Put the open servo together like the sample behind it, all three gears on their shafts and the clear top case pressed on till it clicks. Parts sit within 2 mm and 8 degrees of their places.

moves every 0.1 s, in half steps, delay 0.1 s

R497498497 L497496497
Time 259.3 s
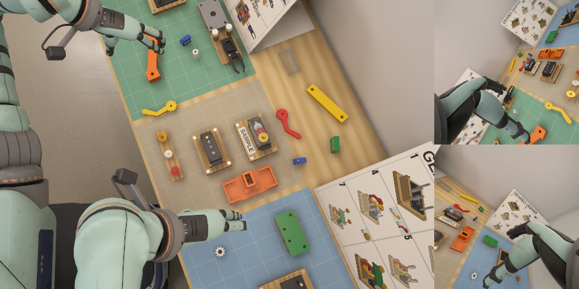C578 R493646249500600500600500508080t513490603i518589604m503589605e465602172 L456659331500600500400500493081t513510603i518411604m503410605e375655352

B496497500
R499496498 B485490500
B472482500
B463476500
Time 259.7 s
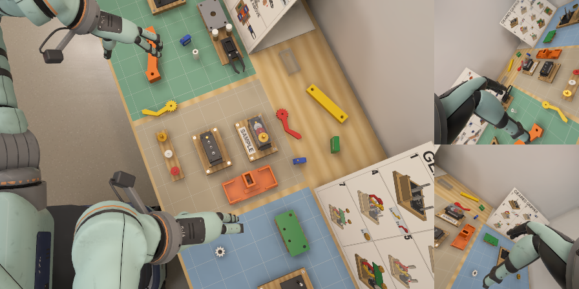C578 R488646246499600499600501508080t513490603i518589604m503589605e459602167 L451660327499600500400499493081t513510603i518411604m503410605e368655347

B460474500
L497496497 B463476499
B472482499
B486491500
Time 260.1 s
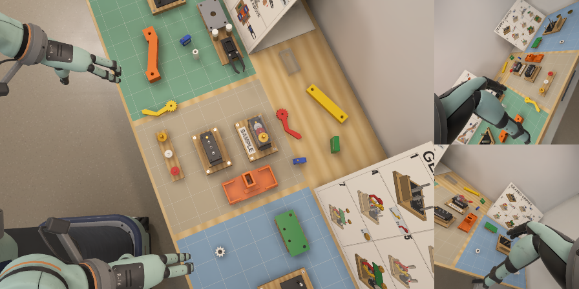C578 R470645232500600500600500507080t513490603i518589604m503589605e444602156 L433658314501600500400501493081t513510603i518411604m503410605e354655336

R509504507
hold
hold
hold
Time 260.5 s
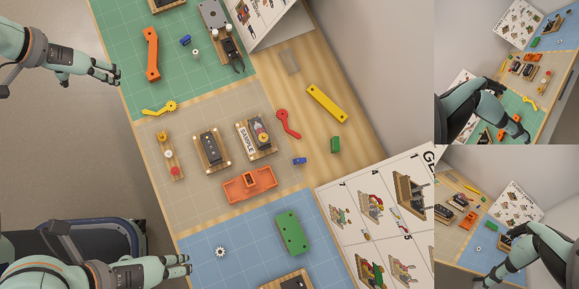C578 R472646234499600500600501507080t513490603i518589604m503589605e443602156 L435660315500600500400500493081t513510603i518411604m503410605e353655335

hold
hold
hold
hold
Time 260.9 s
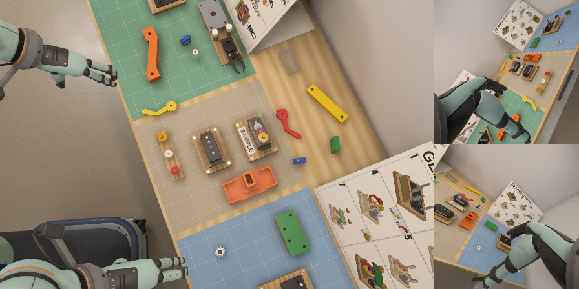C578 R471646232500600500600500507080t513490603i518589604m503589605e443602155 L434659314500600500400500493081t513510603i518411604m503410605e353655335

hold
hold
hold
Li501500500
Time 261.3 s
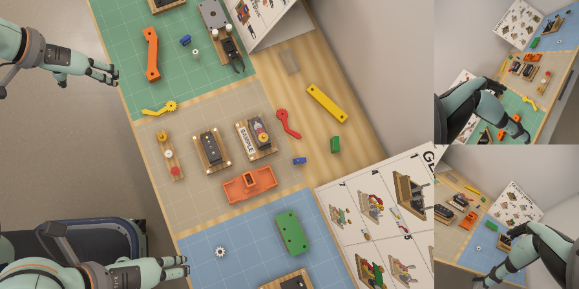C578 R471646233500600500600500507080t513490603i518589604m503589605e443602155 L434659314500600500400500493081t513510603i518411604m503410605e353655335

Lm501500500
Li502500500m502500500
hold
hold
hold
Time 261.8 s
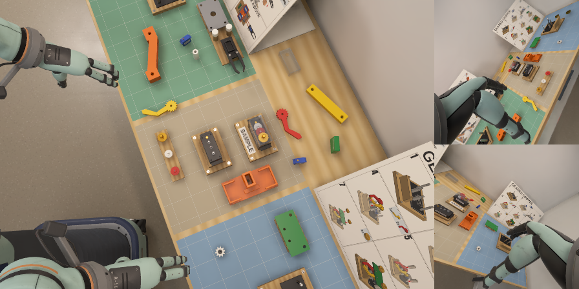C578 R471646233500600500600500507080t513490603i518589604m503589605e443602155 L434659315500600500400500493081t513510603i520411604m505410605e353655335

hold
L505504492500498500500t500499500i500503501m500501500
L515516484500496500500t500494501i500509501m500507500
L527528475502494499500t500489501i500514501m500512500
L537538467501492497500t500485501i500512500m500512500
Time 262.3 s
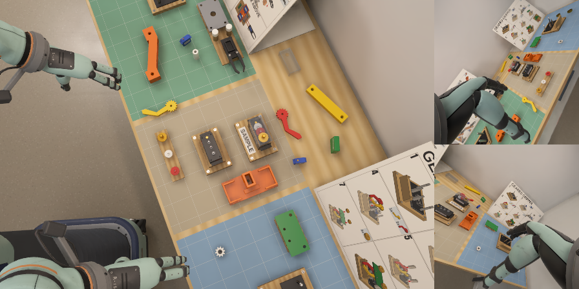C578 R471646233500600500600500507080t513490603i518589604m503589605e443602155 L436661313500600500400500491081t513509604i520415605m505412605e354654336

L546550457499488498500t500487500i500510500m500512500
L555560452499484498500t500488500i500511500m500512500
L558566449500484496500t500488500i500511500m500512500
L558570449500484496500t500497500i500506500
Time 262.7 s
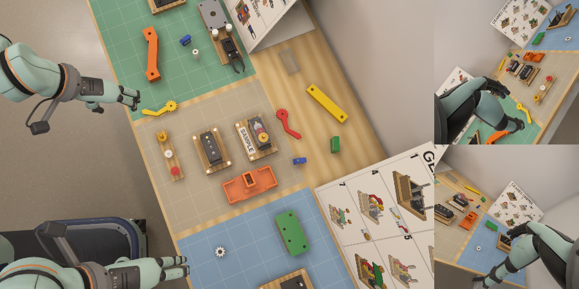C578 R471646233500600500600500507080t513490603i518589604m503589605e443602155 L448675303500600500402501480048t513491605i520432606m505430605e365648337

L555570452501484497500t500492499m500503499
L550568456501486497500t500500499i500502500m500502500
L539564462500488496500t500496500i500503500m500504500
L529558470500490496500t500496500i500504499m500502500
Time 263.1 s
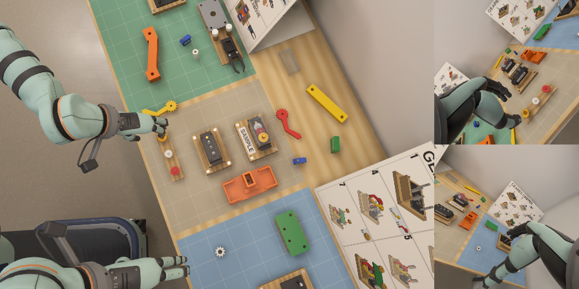C578 R471646233500600500600500507080t513490603i518589604m503589605e443602155 L460691294501600501405502469036t513485604i520437606m505436605e383639335

L520548480499492498500t501484497i499509498m500507498
L510540488499492498500t500500501i500501500m500501500
L504528492t500493499i500504500m500505499
L500516496501498497500t499506501i501496501m500498501
